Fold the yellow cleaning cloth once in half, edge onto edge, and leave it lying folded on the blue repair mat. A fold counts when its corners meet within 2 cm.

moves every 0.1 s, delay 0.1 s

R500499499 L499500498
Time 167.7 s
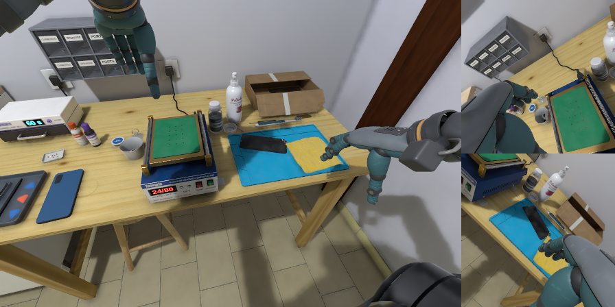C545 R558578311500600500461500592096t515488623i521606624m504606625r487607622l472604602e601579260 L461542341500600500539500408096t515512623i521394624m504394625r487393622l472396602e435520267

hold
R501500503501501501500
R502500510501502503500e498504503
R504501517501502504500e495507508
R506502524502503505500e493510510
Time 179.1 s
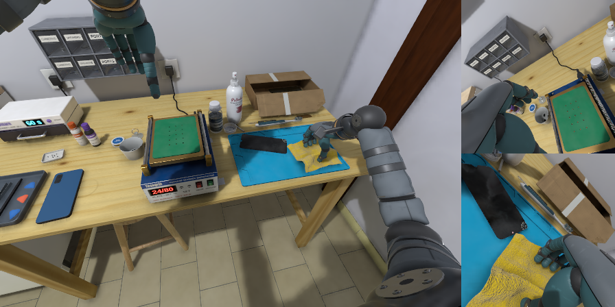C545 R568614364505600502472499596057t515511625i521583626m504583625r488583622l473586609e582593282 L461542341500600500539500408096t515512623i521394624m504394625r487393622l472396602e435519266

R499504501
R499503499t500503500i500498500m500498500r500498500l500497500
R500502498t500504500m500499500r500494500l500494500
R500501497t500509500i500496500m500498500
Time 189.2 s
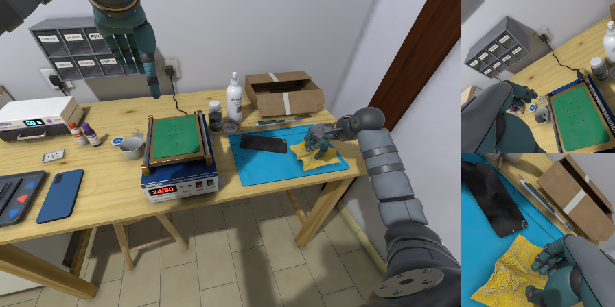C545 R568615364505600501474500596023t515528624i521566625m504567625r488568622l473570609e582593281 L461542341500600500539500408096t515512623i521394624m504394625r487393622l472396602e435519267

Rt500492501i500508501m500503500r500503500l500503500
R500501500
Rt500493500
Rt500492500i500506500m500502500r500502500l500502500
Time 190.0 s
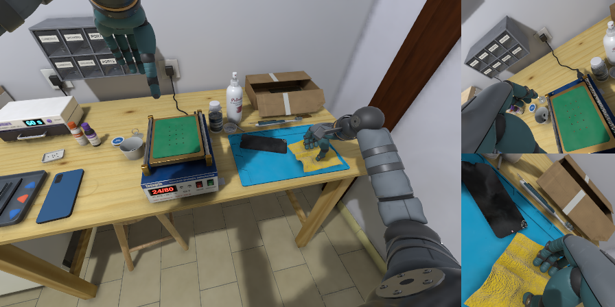C545 R568615365505600501474500596042t515518624i521576625m504573625r488573622l472575609e582593282 L462542341500600500539500408096t515512623i521394624m504394625r487393622l472396602e435519267

R499495500t500504500i500499500m500499500r500496500l500496500
R499493501t501510499i500495500m500498500
R498493503t501514498i500493499m500497499l500497500
R498496505t501509499i500495500r500498500l500498500
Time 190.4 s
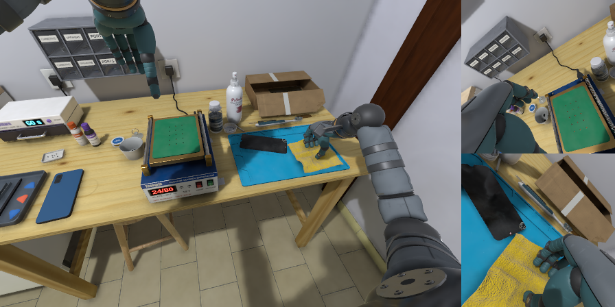C545 R568614366505600501474500596035t515523624i521574625m504572625r488570622l472572609e582592282 L461542341500600500539500408096t515512623i521394624m504394625r487393622l472396602e435519266

R498499505t499500501m500496500r500498500l500498500
R498501504t499498502i500498501l500498500
Ri500496501
Rt500501500i501500500m500501500
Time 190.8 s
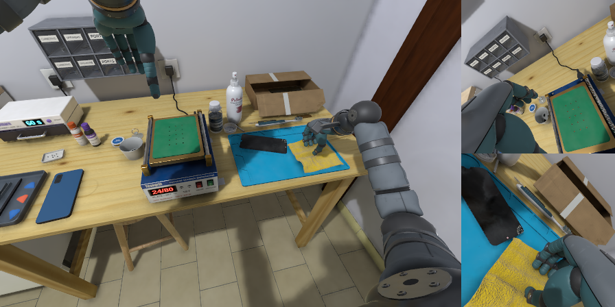C545 R567614368505600501474500596028t515526624i521570625m504568625r488568622l472570609e581591285 L461542341500600500539500408096t515512623i521394624m504394625r487393622l472396602e435519266

Ri500497500m500499501
hold
Rm500499500
R499501499
R499503498
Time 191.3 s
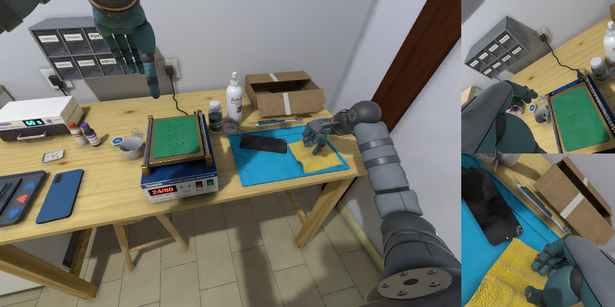C545 R567614368505600501474500596024t515527624i521567626m504567626r488568622l472569609e581591285 L461542341500600500539500408096t515512623i521394624m504394625r487393622l472396602e435519266

R500504498
R500503499t500502500i500498500m500498500r500497500l500498500
R500502498t500503500m500499500r500493500l500493500
R500501497t500507498i500495499m500498499
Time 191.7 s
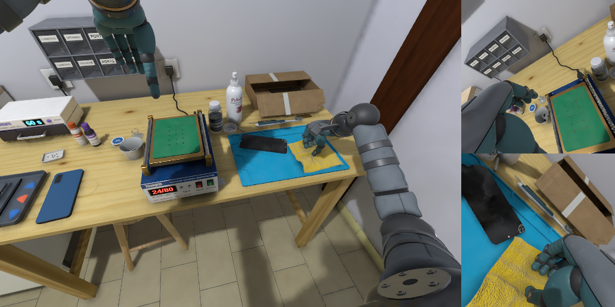C545 R567615368505600501474500596024t515528624i521566626m504567625r488567622l472569609e581592284 L461542341500600500539500408096t515512623i521394624m504394625r487393622l472396602e435519266

R500501496t501512497i500492498m500497499r500495500l500495500
hold
R500501497
Ri500497499m500498500r500499500l500498500
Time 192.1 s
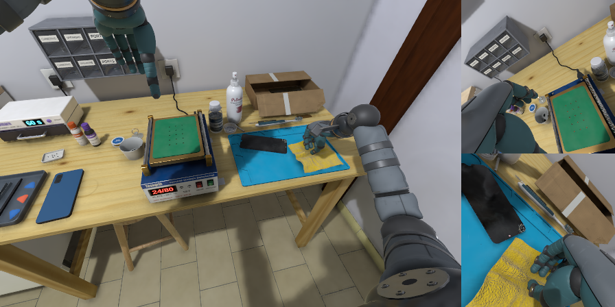C545 R567615368505600501474500596011t516536622i521561625m504564624r488560622l472562609e581592284 L462542341500600500539500408096t515512623i521394624m504394625r487393622l472396602e435519266

Rt500502500i500497499r500498500
Rm500498500
Ri500497500l501499500
Rt500501500m500498500r500498500l501498500
Rt500502500i500497500
R500498498t499500500r500500499l500499500
R500495498t499496501i499500500m500501500r500502500l500502500
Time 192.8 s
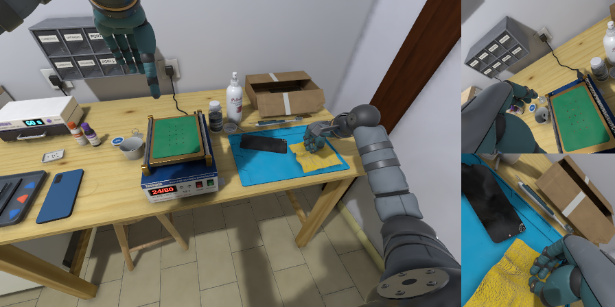C545 R568615367504600501474500596002t516542622i521558625m504560624r488557622l473559609e581592284 L462542341500600500539500408096t515512623i521394624m504394625r487393622l472396602e435519266

R500491499501500500500t499486503i500508501m500506501r500509500l500508500
R499490499m500505501r500507500
R499491499t500490502i500508501m500505501r500508500l500508500
R499493499t500495500m500503500
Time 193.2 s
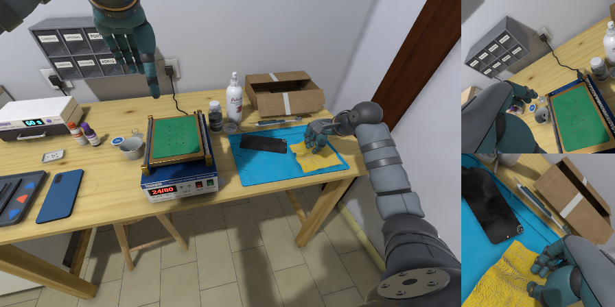C545 R568613367504600502474500596017t515532624i521563625m504564625r488563622l473565609e581592284 L461542341500600500539500408096t515512623i521394624m504394625r487393622l472396602e435519266

R500495498t500495500i500504500m500504500r500505500l500505500
R500496498t500496500i500504500m500504500r500504500l500504500
R500497498t500496500m500504500l500504500
R500498497t500493500i500507500m500507500r500507500l500507500
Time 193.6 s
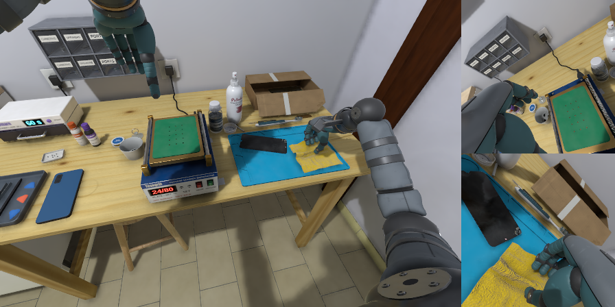C545 R568611367505600502474500596027t515526624i521568626m504568625r488569622l473570609e582591284 L461542341500600500539500408096t515512623i521394624m504394625r487393622l472396602e435519266

hold
Rt500495500
hold
Rt500501500i500499500m500499500r500499500l500499500
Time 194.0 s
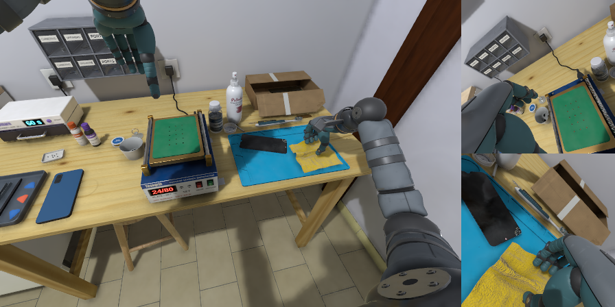C545 R568611367505600502474499596042t515518624i521575626m504575625r488576622l473578609e582591284 L461542341500600500539500408096t515512623i521394624m504394625r487393622l472396602e435519266

Rt500497500i500503500m500503500r500503500l500503500
Rt500501500i500499500m500501500r500499500l500501500
R500500498t500494500i500505500m500505500r500505500l500505500
R500500497t500499500i500501500m500501500r500501500l500502500
R500500497t500494500i500506500m500505500r500506500l500505500
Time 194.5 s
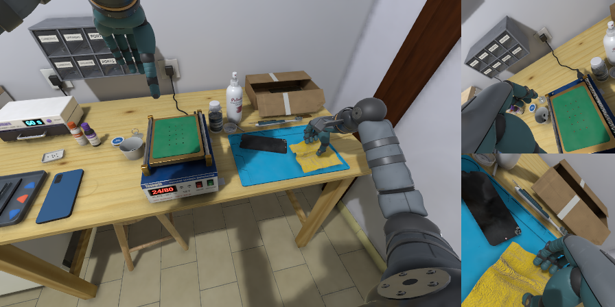C545 R568611367505600502474500596045t515517624i521576626m504577625r488577622l472580609e582591284 L461542341500600500539500408096t515512623i521394624m504394625r487393622l472396602e435519266

R500500497t500499500i500501500m500502500r500502500l500502500
Rt500495500i500505500m500505500r500505500l500504500
R499501498t500498500i500501500m500502500r500502500l500504500
R500502497t500495500i500505500m500505500r500505500l500504500
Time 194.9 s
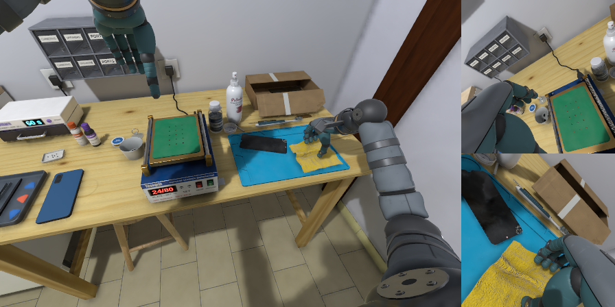C545 R568611366504600502474500596053t515513624i521581626m504582625r488582622l472584609e582591283 L461542341500600500539500408096t515512623i521394624m504394625r487393622l472396602e435519266

R500502497i500502500m500503500r500502500l501502500
R500501498t500495500i500506500m500505500r500505500l500503499
R500501498t500496500i500503500m500503500r500502500l500503499
R500502498t500495500i500506500m500504500r500505500l500504499
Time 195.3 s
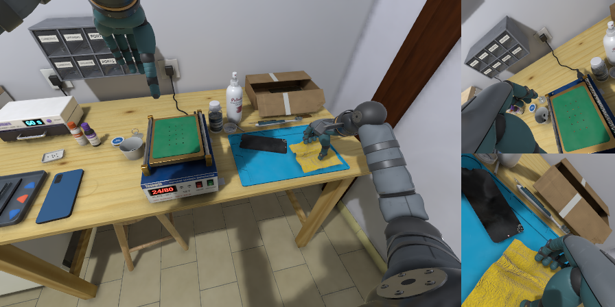C545 R568612366505600502474499596064t515507625i521586626m504587625r488587622l472590609e582592283 L461542341500600500539500408096t515512623i521394624m504394625r487393622l472396602e435519266

R499502498t500494500m500503500r500502500
R499502498t500494500i500506500m500505500r500506500l500504499
R500502498t500492500i500508500m500509500r500509500l500506497
R500503499
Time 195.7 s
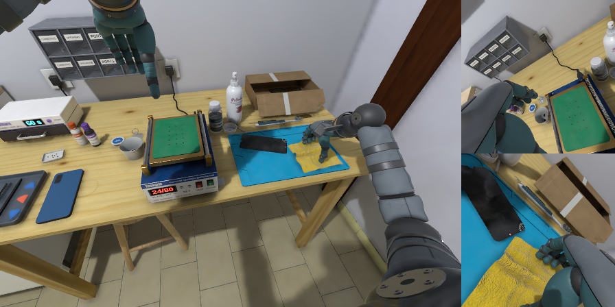C545 R568613365505600502474499596077t515500625i521593626m504592625r487592622l472594608e582592282 L461542341500600500539500408096t515512623i521394624m504394625r487393622l472396602e435519266

R499503499
R499503498
R500503498l499502499
R500502498t500501500r500496500l499500500
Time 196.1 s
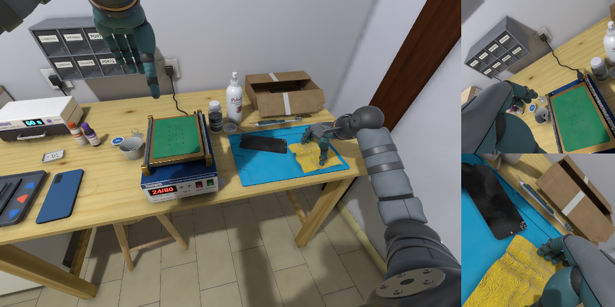C545 R568615365505600502474500596088t515495625i521598626m504598625r487599622l473595607e582593282 L461542341500600500539500408096t515512623i521394624m504394625r487393622l472396602e435519266

Rt500506501i500498500m500498500r500495500
R500500497t500511502i500495501m500497500
R500500496t501512501i500494501m500496500l500501500
Rr500499500
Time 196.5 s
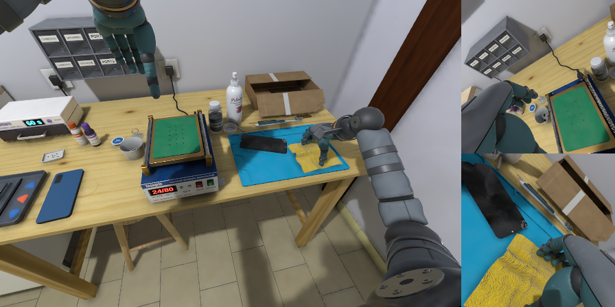C545 R568615365505600502474500596082t515499625i521596626m504597625r487594622l473593608e582593281 L462542341500600500539500408096t515512623i521394624m504394625r487393622l472396602e435519267

R500501497t501509500i500497500r500499500
R500501497t501508500i500496500m500498500r500497500l500499500
R500501497i500496500m500497500r500497500l500498501
Rt501508500i500496500m500497500r500497500l500498501
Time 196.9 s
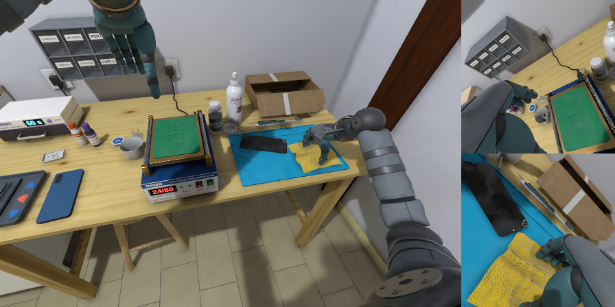C545 R568615364505600501474500596073t515505625i521591626m504594625r488592622l473593608e582593281 L461542341500600500539500408096t515512623i521394624m504394625r487393622l472396602e435519267

R500501499t501508500i500496500m500497500r500497500l500498501
Rt501508500m500497500r500497500l500497501
Rt501508500i500496500m500497500r500497500l500497501
Rt501508500i500496500m500497500r500497500
Rt501509500i500496500m500497500r500497500l500498500
R500501498i500496500m500497500r500497500l500497500
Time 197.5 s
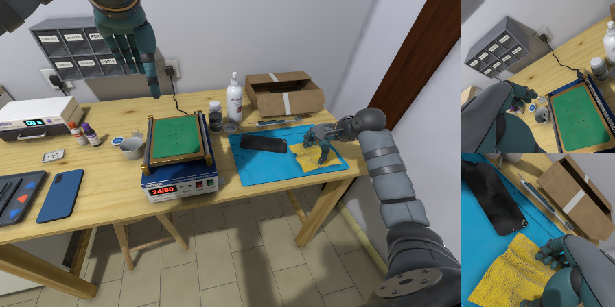C545 R569615364505600501474500596065t515508625i521587626m504589625r488587622l473589609e582593281 L461542341500600500539500408096t515512623i521394624m504394625r487393622l472396602e435519267

R500501497t500509499i500496499
R500501497t500509499i500496500m500497500r500497500l500498500
Rt500510499i500495500m500496500r500496500l500496500
R499501498t501510499i500494500m500494500r500494500l500494500
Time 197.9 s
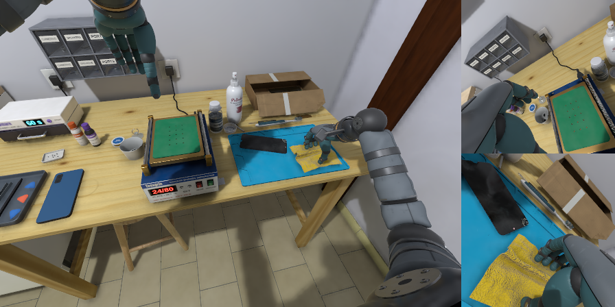C545 R569615363505600501474500596056t515513625i521583626m504586625r488584622l473585609e583594280 L462542341500600500539500408096t515512623i521394624m504394625r487393622l472396602e435519267

Rt501509499i500493499m500494499r500494500l500494500
Rt501506499i500493499m500495499r500494500l500495500
R500501498t500503500m500496500r500494500l500495500
Rt500501500l500496500
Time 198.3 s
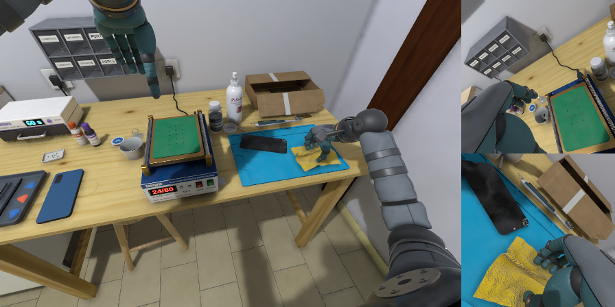C545 R569615363505600502474500596042t515521624i521577625m504579625r488577622l473578609e583594280 L462542341500600500539500408096t515512623i521394624m504394625r487393622l472396602e435519267

Rr500496500l500497500
Ri500499500m500498500l500497500
Rl500498500
Rt500499500i500500501m500499500r500502500l500502500
Rt500496500i500502500m500502500r500506500l500506500
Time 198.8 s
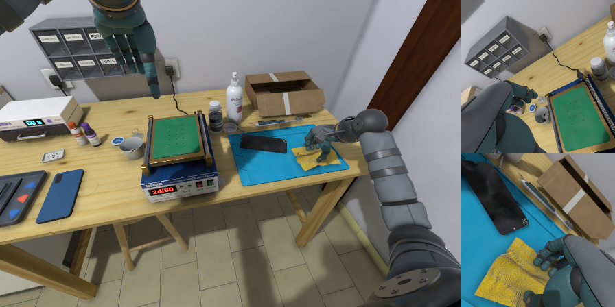C545 R569615363505600502474500596039t515521624i521575625m504575625r488571622l472573609e583594280 L461542341500600500539500408096t515512623i521394624m504394625r487393622l472396602e435519267

Rt500495500i500502500m500503500r500507500l500507500
Ri500503500
Rt500495501
Rt500500501i500501500r500496500l500497500
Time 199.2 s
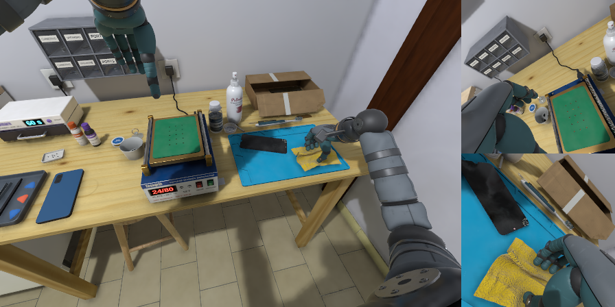C545 R569615363504600502474499596043t515519624i521576625m504578625r488578622l472580609e583594280 L462542341500600500539500408096t515512623i521394624m504394625r487393622l472396602e435519267

R500500499t500505500i500498500m500498500r500494500l500494500
Rt501509499i500495500m500497500
Rt501511498i500494499
Rt501511498i500495499m500497499r500498500l500498500
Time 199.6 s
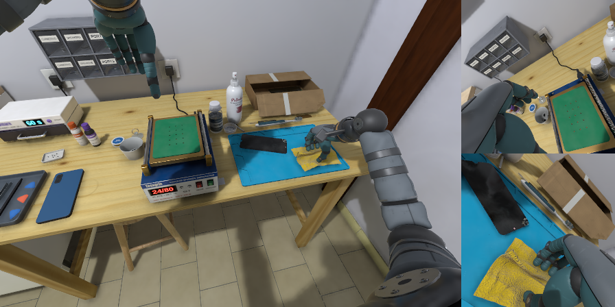C545 R569615363505600502474500596037t515522624i521574625m504576625r488573622l472574609e583594280 L462542341500600500539500408096t515512623i521394624m504394625r487393622l472396602e435519267

Rt500507499i500495500m500497500r500497500l500497500
Rt500503500m500497500r500497500
Rt500499501i500497500r500497500l500497500
Rm500498500r500497500l500497500
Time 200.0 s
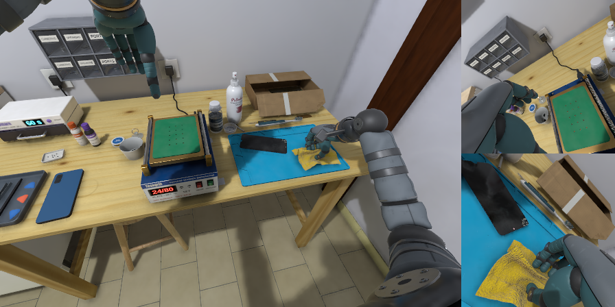C545 R569615363504600502474499596025t516531623i521571625m504572625r488569622l472572609e583594280 L462542341500600500539500408096t515512623i521394624m504394625r487393622l472396602e435519266

Rt500497501r500497500l500497500
hold
Rt499497500i500499500r500498500l500498500
R499500499r500499500
R499499499t500497500r500501500l500501500
R499498499t500498501i500498500m500497500r500503500l501503500
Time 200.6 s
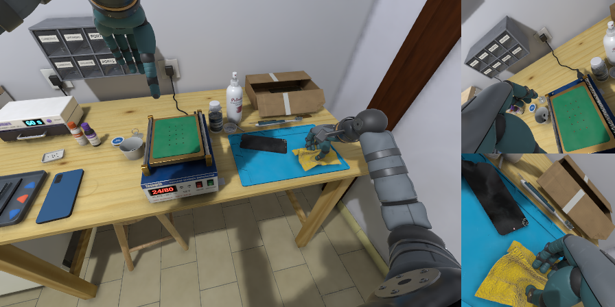C545 R569615363504600502474499596028t515528623i521570625m504571625r488566622l472567610e583594280 L462542341500600500539500408096t515512623i521394624m504394625r487393622l472396602e435519266

R499497500t500501500i500499500m499500500r500501500l501501500
R499496500t500506499i500498500m500499500r500499500l500499500
R499496500t501511498i500496500m500498500r500497500l500498500
R499497500t500506499i500497500m500498500
